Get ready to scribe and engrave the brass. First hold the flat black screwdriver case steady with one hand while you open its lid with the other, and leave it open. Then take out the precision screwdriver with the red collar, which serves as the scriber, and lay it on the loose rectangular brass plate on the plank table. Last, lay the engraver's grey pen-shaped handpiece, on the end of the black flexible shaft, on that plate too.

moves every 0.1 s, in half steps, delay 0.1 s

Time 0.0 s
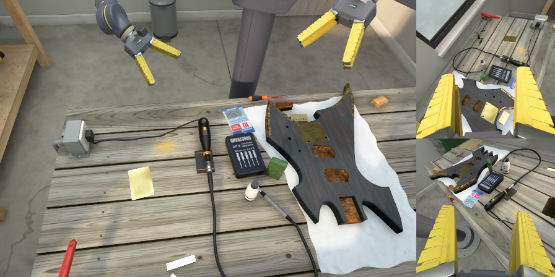C556 R471665432574555461439528426110e403642537 L581613395447565445436511576110e695599425

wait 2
L498502501
L497502505503502500500
L494504508504504502500
L491506511505506503500
L487508516507508502500
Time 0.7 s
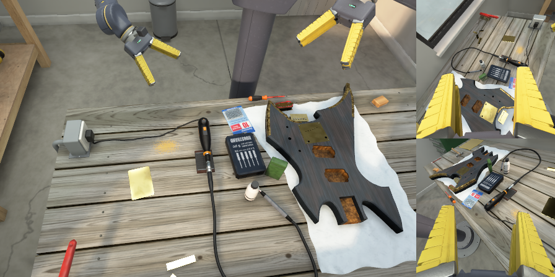C556 R471665432574555461440528426110e403642537 L580614396445565448437509577110e695600425

L484506519508510504500e500498500
L482508523510510505500e501496502
L482508525512512505500e501500502
L479508528512514505500e500504500
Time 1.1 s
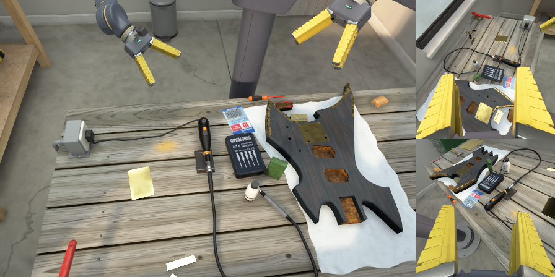C556 R471665432574555461440528426110e403642537 L576616400440567456442503582110e695600424

L477506532515514508500e500504500
L476506536516514510500e500504500
L474504540519516510500e499504498
L471502543520518512500e499506498
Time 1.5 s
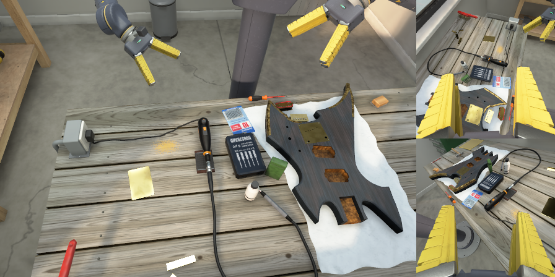C556 R471665432574555461440528426110e403642537 L571617407433567469451490587110e694601424

L471498546522518513500e500506500
L472494547524516516500e500508500
L470488549525516518500e500508500
L470484549527516519500e500508500
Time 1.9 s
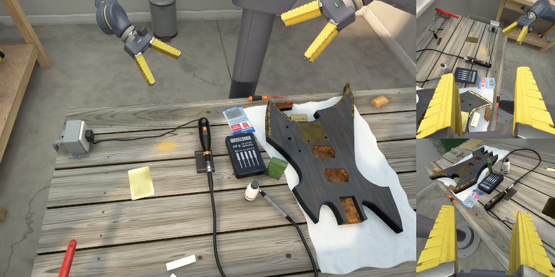C556 R471665432574555461440528426110e403642537 L565616417423563489464472589110e694602424

L472478547529514522500e500508500
L472470544531512524500e500510500
L472464542532510525500e499510498
L474458538533508527500e499510498
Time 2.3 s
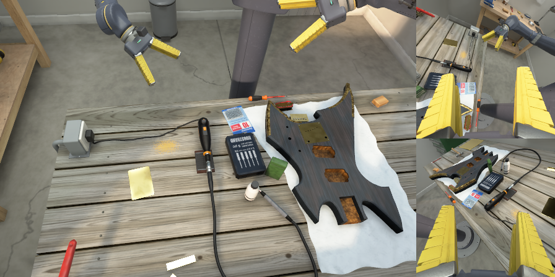C556 R471665432574555461440528426110e403642537 L560612426415552506476452584110e694603424

L476454531536506527500e500510500
L477448522537504529500e499510498
L478444514539502530500e497512500
L481442503540498529500e497512500
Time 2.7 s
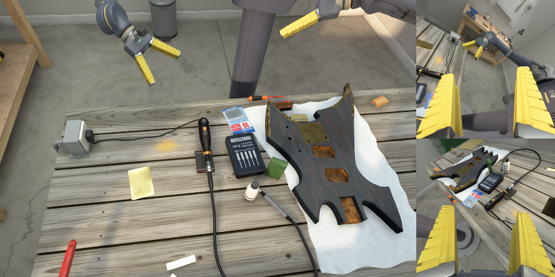C556 R471665432574555461440528426110e403642537 L554600432407528522493426567110e693605423

L484440490542494528500e497512500
L486442478543490529500e497512500
L489446468544486528500e498514501
L491450455545482525500e497516500
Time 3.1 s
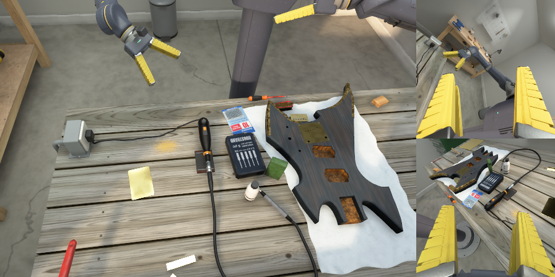C556 R471665432574555461440528426110e403642537 L551590431403505522506411546110e692606423

L489456441543480526500e493518495
L486464428534474528500
L481476419525468526500
L480488417518464521500e470532480
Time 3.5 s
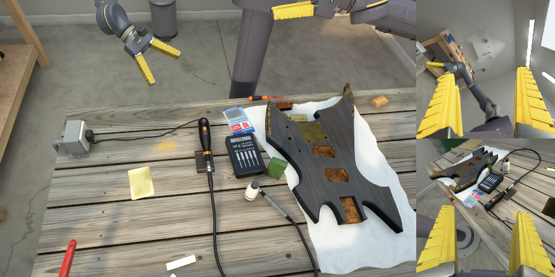C556 R471665432574555461439528426110e403642537 L548580416402479502521404518110e689610421

L482504413519460516500e468536480
L486522409518458509500e466536481
L489538410518458503500e467536483
L492554413519458495500e466536484
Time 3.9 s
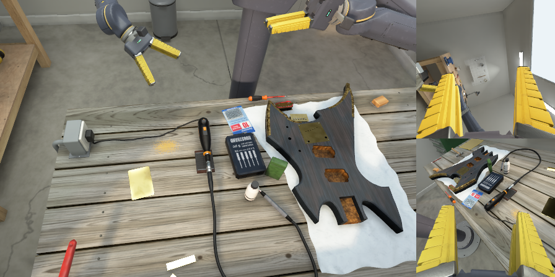C556 R471665432574555461439528426110e403642537 L545581398408472473526404512110e683618417

L495568420521458488500e464536486
L499582428520460480500e466536487
L500594438518462475500e464536488
L503604448518466469500e464536488
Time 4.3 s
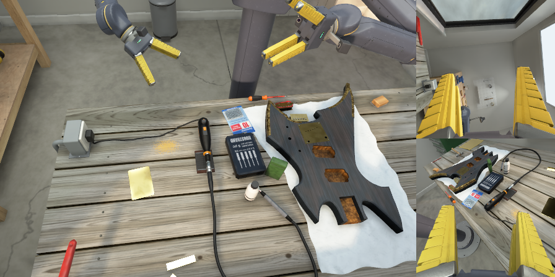C556 R471665432574555461439528426110e403642537 L545597381418487444513401504110e676625415

L505610459520470465500e464536491
L510612471519474460500e465536493
L511614483518478456500e465536493
L513614494518484453500e465534496
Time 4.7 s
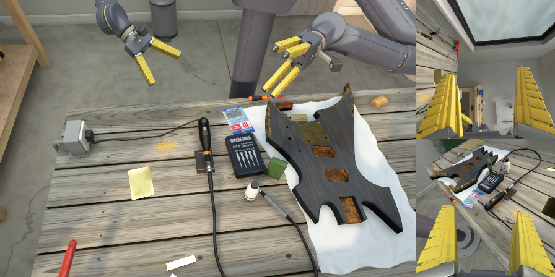C556 R471665432574555461439528426110e403642537 L546620373431515429488401491110e670633414

L515612503517488452500e465534496
L519606513516492450500e466532497
L518600521516498450500e467532499
L519594526516502450500e469532500
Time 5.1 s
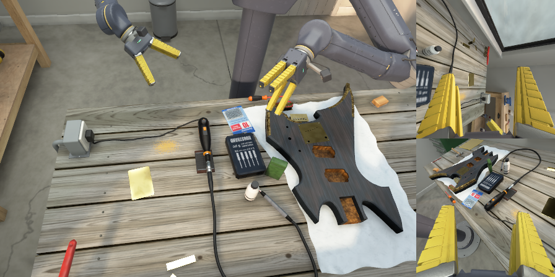C556 R471665432574555461439528426110e403642537 L549643375447545428456413478110e663641414

L520586530514504452500e469530500
L523578533513508453500e470528502
L521570534512512456500e471528503
L520564536511514457500e473528505
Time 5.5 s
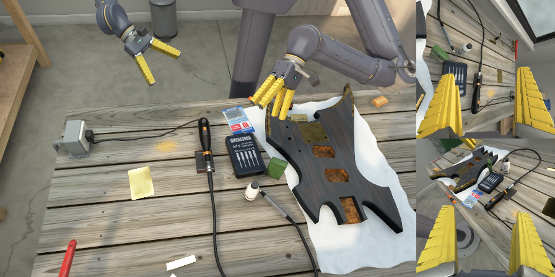C556 R471665432574555461440528426110e403642537 L554660381463567436429435474110e658647414

L517556536511516460500e474526503
L518550534509518461500e475524505
L517544533509520464500e478522505
L514538530509520467500e478520505
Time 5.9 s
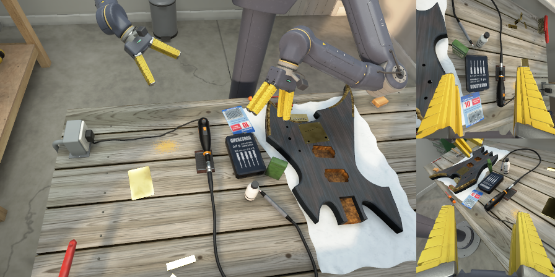C556 R471665432574555461440528426110e403642537 L558672389476580445410460481110e653653416

L513532528508520469500e478520505
L512528527507520474500e481518505
L509524524506520476500e484516506
L507522520506518479500e484514506
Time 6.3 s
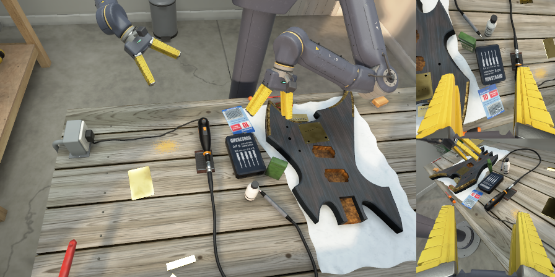C556 R471665432574555461440528426110e403642537 L560678395486587452402480493110e649657417

L505518519505516481500e485512504
L506514516504516483500e487510503
L505512512504514486500e490510503
L503510510501512489500e493508504
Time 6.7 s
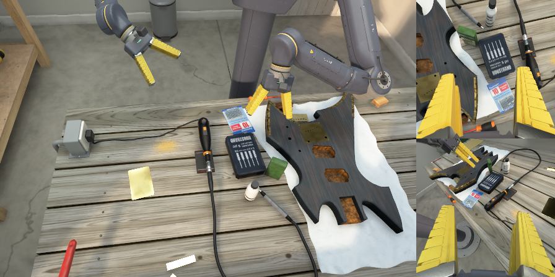C556 R471665432574555461440528426110e403642537 L561682399492590457400493505110e647659418

L502508509501510492500e493506504
L501506507502508493500e494506502
L501504504e496504501
L500502503500502497500e497502500
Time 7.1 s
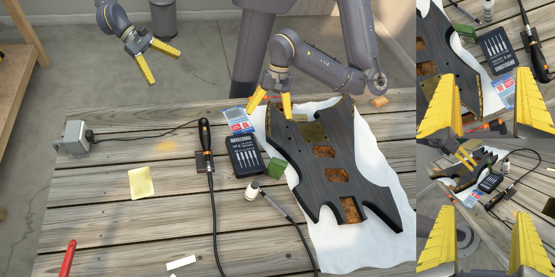C556 R471665432574555461440528426110e403642537 L562683400494590458401499512110e646661418

hold
hold
hold
R509504492500500500489 L497504503503498500486
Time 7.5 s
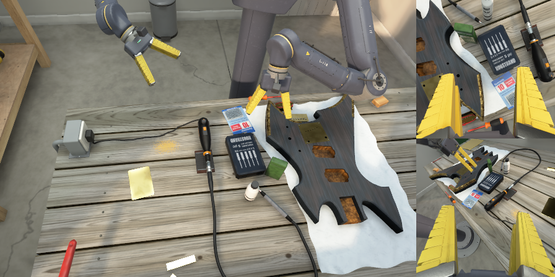C556 R471665432574555461440528426110e403642537 L562684400495591458401500513110e645661418

R520508483502500499478 L492510506503496500471e494488490
R537514466 L483516511506496500500e487478482
R551520455502502496467 L474522516507494499460e480476480
R564526443502502496500 L467530520510490499463e469490485
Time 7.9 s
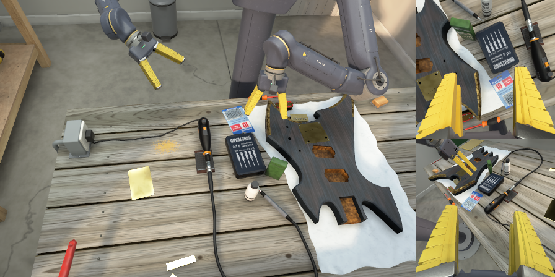C556 R478667426575554461440530426090e406649529 L559687403496592461400500509093e643657415

R574530435502502496475 L465534524511490501460
R578530431502502496500 L464536525514490501500
R577530430502502496484 L462536527513490500472
R577532430502502496500 L461534525513488500500
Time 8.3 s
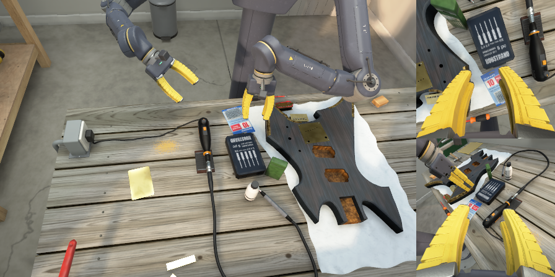C556 R494674412576552462440533427059e416659513 L551694408499595469400500501046e634659415

R578532431502502496483 L462534527511488501478
R578532431503502495500 L464536525511490501500e463526515
R577530433503502495483 L464536525511490501500e463530518
R578532431502502496500 L467536523511490501500
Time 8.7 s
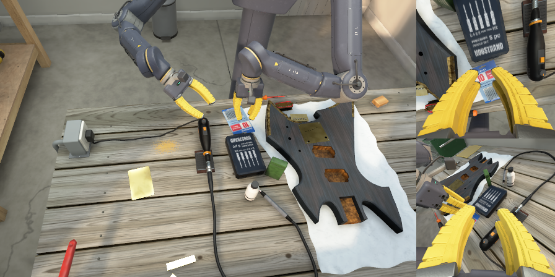C556 R509680399578551462441537428042e425666500 L544701412501597476400500494026e628662416

R578532431502502496482 L471538519508492501500
R578532431502502496500 L480542514506494500500
R577530430502502496483 L486542509504496502500
R577532430502502496500 L494544505e499538533
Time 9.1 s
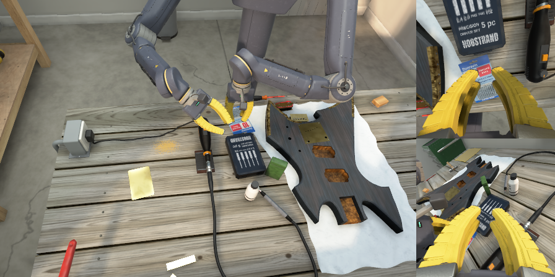C556 R528687383579548463442541429015e444672482 L538711416502598482401500488026e621669421

R577532430502504496485 L498542501e501536533
R577532433502504496500 L501534502e503528526
R575532434502502496500 L500526500e503518519
R566534439503502497500 L500516500e502512512
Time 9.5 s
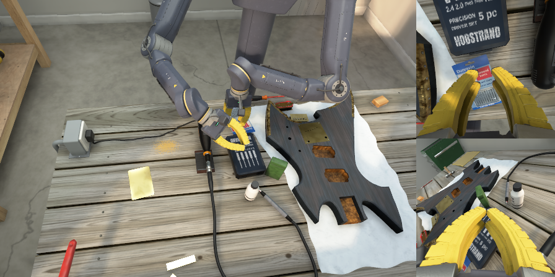C556 R544694369581546463443544430000e461673469 L538718416502598483401500488026e622675426

R557534447 L500508500
R543536458502504499500 L500502500500500500500
R531536466
R522538474
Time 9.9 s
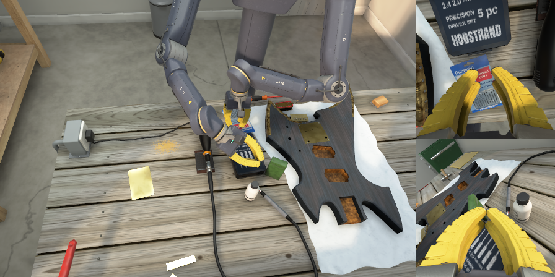C556 R554701360581546463443546432000e475673462 L538719416502598483401500488026e622676427

R520538478
R517534483
R514528486
R507520489
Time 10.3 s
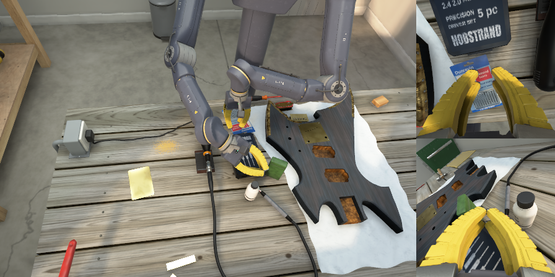C556 R558708356581546463443546432000e482672459 L538719416502598483401500488026e622676427

R505512493
R502506496500500500500
hold
R500500500
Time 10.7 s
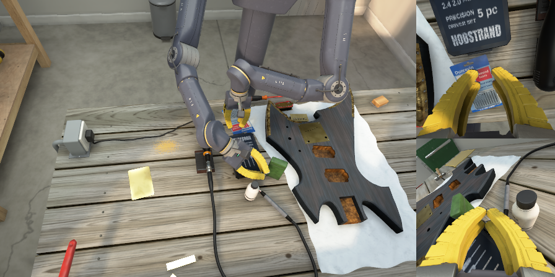C556 R559710355581546463443546432000e484672458 L538719416502598483401500488026e622676427

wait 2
R500502500
R499506498 L500502500
R499510498 L500506500
R499514498 L498510501
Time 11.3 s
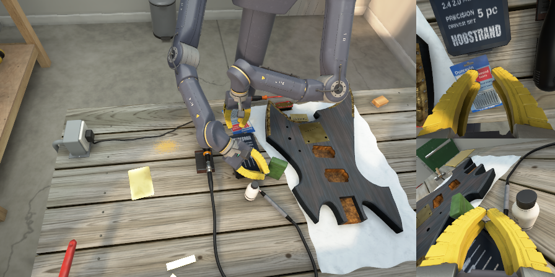C556 R559710355581546463443546432000e485672458 L538719416502598483401500488026e622676427

R499516498 L498512501
R499518498 L498512501
R500516500 L498510501
R497514503 L498510501
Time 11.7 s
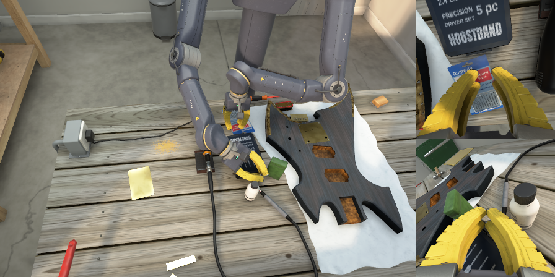C556 R559714354581545463443546432000e487672458 L538722416502598483401500488026e621677429

R492510506 L500508503
R489508512
R483506517
R478506521e479520525
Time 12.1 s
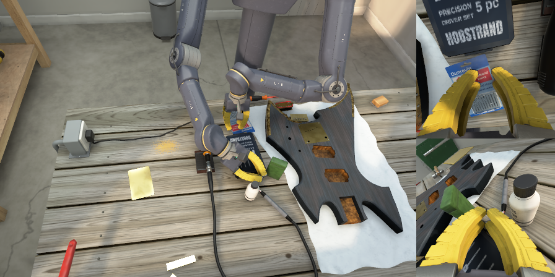C556 R557715356581545463443546432000e484674460 L538723417502598483401500488026e622678429

R477506522
R480506522
R481506518
R486506514
